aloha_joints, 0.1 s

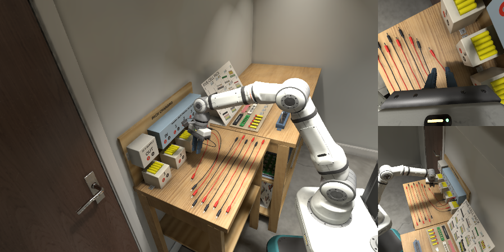R joints 23 25 87 20 64 -78, 626 -161 114, 21 25 -95, 74 -68 -1, 21. Torso joints 361. Base. Camera 454 681 821, 18 -81 -55, -98 -14 -12
[0.394, 0.439, 1.511, 0.351, 1.113, -1.363, 0.19, 0.361, 0.000, 0.000, 0.000]

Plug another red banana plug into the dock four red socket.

[0.358, 0.468, 1.498, 0.367, 1.135, -1.499, 0.19, 0.361, 0.000, 0.000, 0.000]
